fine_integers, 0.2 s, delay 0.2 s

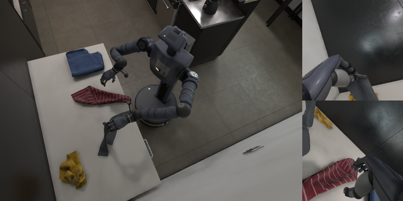R 447 -258 965, 16 -7 -98, 96 -24 17, 61, tips 15 9 124, 21 85 126, 4 85 125, -13 86 122, -28 88 109. L 708 32 1078, 70 -43 -57, -62 3 -78, 0, tips 17 -41 125, 22 -53 126, 8 -49 125, -13 -47 121, -27 -49 109. Base. Camera 854 380 2252, -38 -20 -90, -67 74 11
44742,-25827,96524,23528,18322,1238,6078,1488,911,12413,2087,8492,12567,398,8485,12530,-1266,8581,12188,-2784,8767,10920,70815,3226,107771,-15500,19993,-12368,0,1726,-4087,12503,2196,-5309,12630,774,-4893,12518,-1252,-4669,12121,-2704,-4853,10925,0,0,0

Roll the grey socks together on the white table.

45160,-25832,96301,23552,18341,1182,6062,1486,921,12413,2091,8474,12567,397,8467,12527,-1272,8593,12187,-2784,8719,10896,71285,3230,107403,-15549,20023,-12338,0,2196,-8552,9782,1888,-2628,11231,475,-3858,11917,-1252,-4665,12122,-2709,-4848,10925,-2149,-1,-1
